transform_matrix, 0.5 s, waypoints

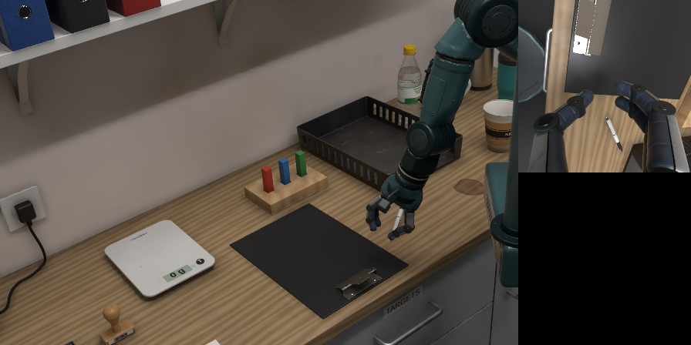R 141 368 953, 6 37 -93, 44 82 36, 22, tips 0 -19 123, 10 17 123, -10 18 123. Camera -970 339 1769, 83 20 -51, 16 -98 -11
matrix: -0.897 0.438 0.060 0.141 0.427 0.824 0.372 0.368 0.114 0.359 -0.926 0.953; gripper: 0.022; thumb: 0.000 -0.019 0.123; index: 0.010 0.017 0.123; middle: -0.010 0.018 0.123

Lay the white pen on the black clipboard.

matrix: -0.982 0.189 -0.003 0.311 0.189 0.982 0.000 0.338 0.003 -0.001 -1.000 0.932; thumb: 0.000 -0.020 0.122; middle: -0.010 0.017 0.123
